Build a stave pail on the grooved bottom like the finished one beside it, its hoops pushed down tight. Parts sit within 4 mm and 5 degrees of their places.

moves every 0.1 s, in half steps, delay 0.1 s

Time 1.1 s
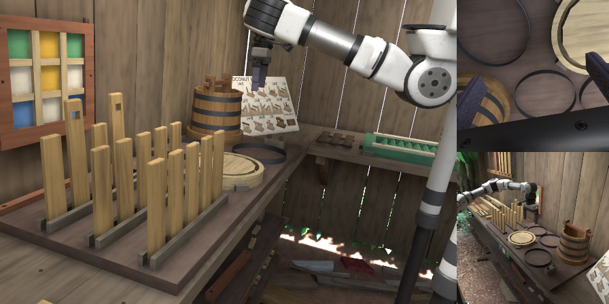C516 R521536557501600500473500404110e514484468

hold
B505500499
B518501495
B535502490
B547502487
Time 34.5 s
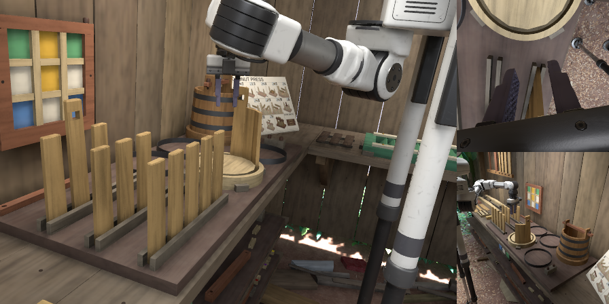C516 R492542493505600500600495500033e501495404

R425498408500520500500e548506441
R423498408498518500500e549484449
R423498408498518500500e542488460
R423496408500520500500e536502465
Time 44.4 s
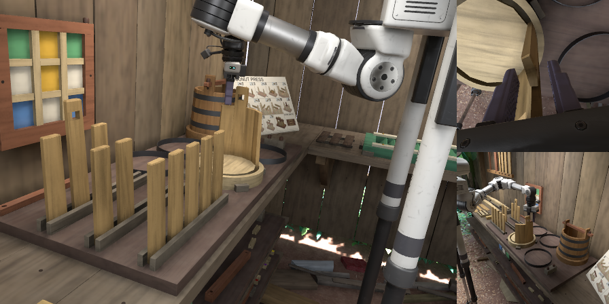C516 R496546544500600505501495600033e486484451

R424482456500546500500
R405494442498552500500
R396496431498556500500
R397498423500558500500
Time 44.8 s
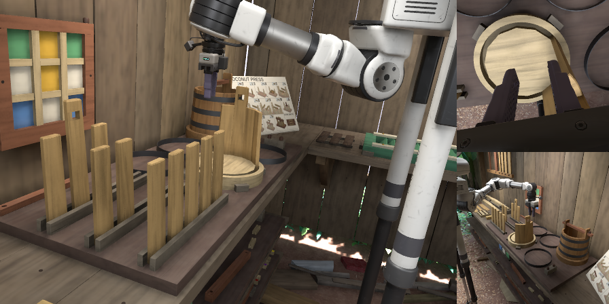C516 R480543535502600505532495595033e486487444

R400498420500558500500e506530444
R404498414500558500500
R409498410500558500500
R415498407500558500500
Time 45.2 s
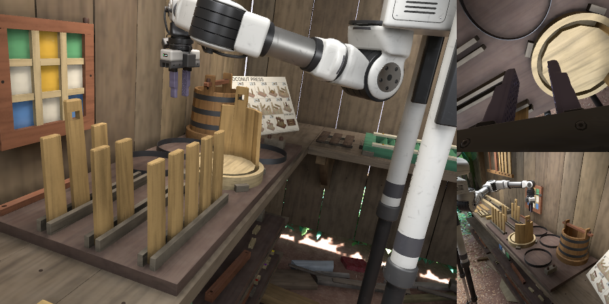C516 R457543515504600504571494570033e488494429

R419496403498558500500
R424496398498558500500
R428498394500558500500
R435498391500558500500
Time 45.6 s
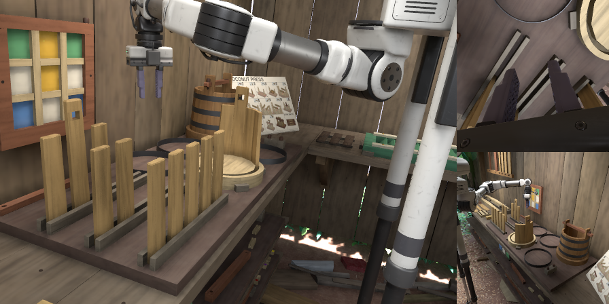C516 R441542493505600502593494535033e491496420

R439496389500558502500
R443496386500558502500
R449498384500556500500
R458504395498552500500
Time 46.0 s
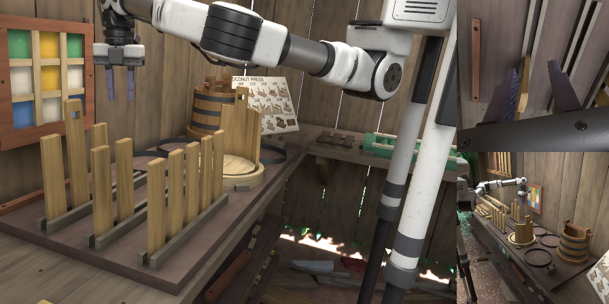C516 R429541469505600500600495495033e495497413

R470512417498548500500
R481524446500540500500
R491536471500530500500
R497534490500520500500
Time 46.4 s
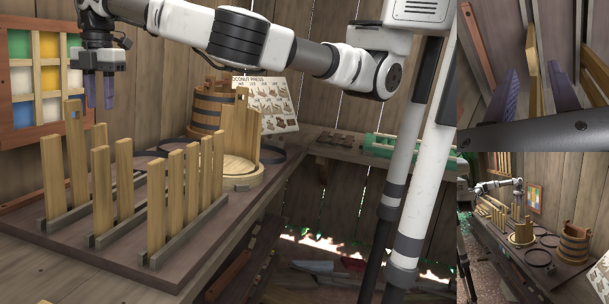C516 R425546456505600499594495466033e497499409

R498518498
hold
hold
R500520502
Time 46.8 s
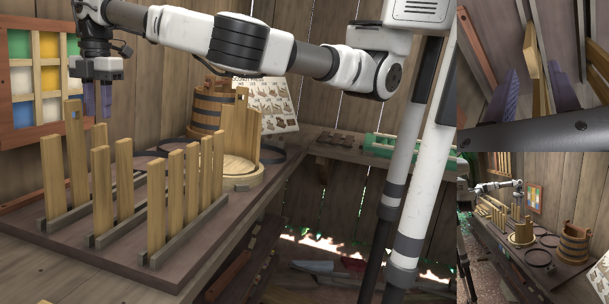C516 R424548456505600498593495463033e497500409

R502540500500498502500
R502546500
R500536498500498500500
R500520500
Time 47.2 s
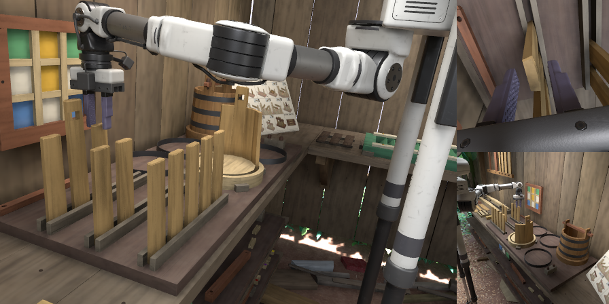C516 R425556456505600498593495464033e497504407

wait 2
R500498500500500500467
hold
R500500500
hold
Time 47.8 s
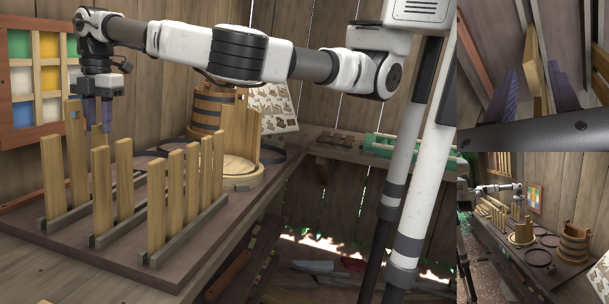C516 R425557456505600499593495464033e497505408

hold
hold
hold
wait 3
R500478500
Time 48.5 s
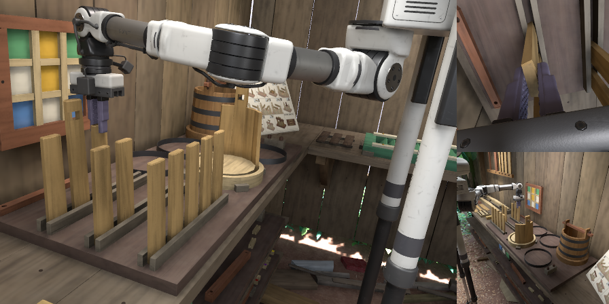C516 R425557456505600499593495464012e497505407

R502452502
R505426507500494500500
R512416517500486500500
R525428535500472500500e505446507
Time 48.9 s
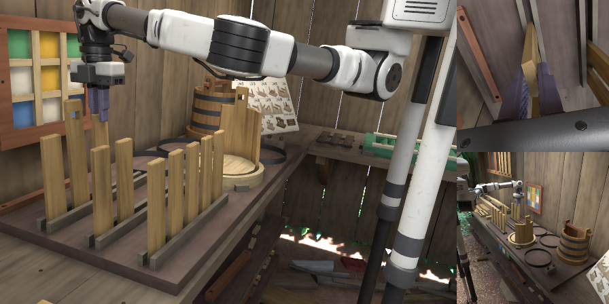C516 R426546457505600499594495467012e497498409

R537450552500458500500e505450507
R548474565500444500500
R553492576500436500500
R556500580500434500500
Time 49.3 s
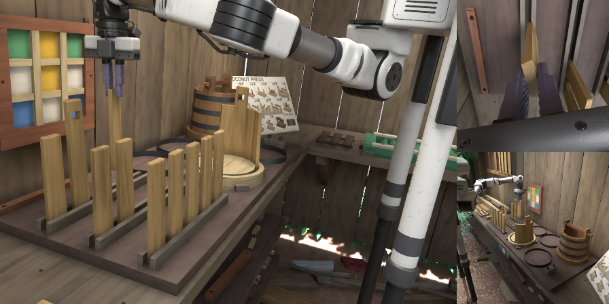C516 R434537469505600500600495499012e498490410

R558500578500434500500
R560498578500432500500
R560500578500432500500
R558500580500432500500
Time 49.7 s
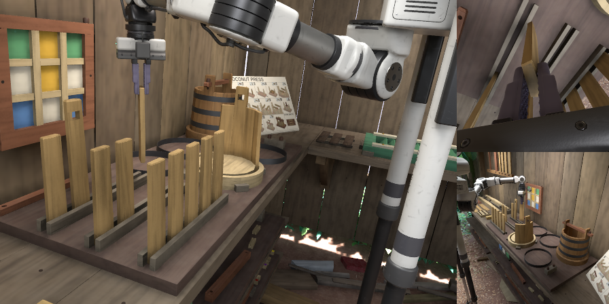C516 R446537485504600502589495546012e497487413

R560500580502432500500e490494523
R560498578502432500500e487494529
R560500580502432500500
R560500580500432500500
